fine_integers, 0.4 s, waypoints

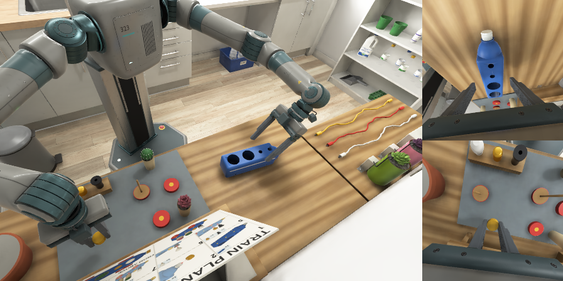R 534 -550 868, 0 0 -100, 33 94 0, 32. L 733 19 878, -28 -49 -83, 87 -50 0, 100. Base. Camera 844 -518 1506, -34 54 -77, 79 60 7
53437,-55048,86789,5225,30941,-43,3162,73295,1854,87798,23801,13737,-7356,9955,0,0,0

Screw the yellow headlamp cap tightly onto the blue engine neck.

53436,-55058,86779,5225,30941,-56,2165,71493,-1484,82408,24068,13449,-7469,9955,0,-3,-1
